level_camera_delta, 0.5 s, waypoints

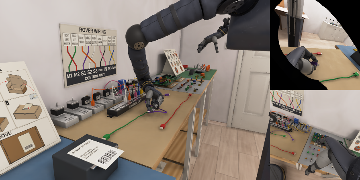R 492 45 1248, -19 94 -28, -84 0 55, 96, tips 15 -12 123, 21 106 124, 4 106 125, -13 107 122, -28 104 102. L 74 289 765, -35 58 -73, -90 0 43, 0, tips 4 -40 122, 18 -58 127, 7 -45 62, -10 -43 56, -22 -41 50. Base. Camera 335, 0 25 97, 100 -2 0

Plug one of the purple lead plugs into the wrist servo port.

R500500500r500500500 L502530498499502500500t508488496i501514495m500500500r500501500l500500500 B500500500
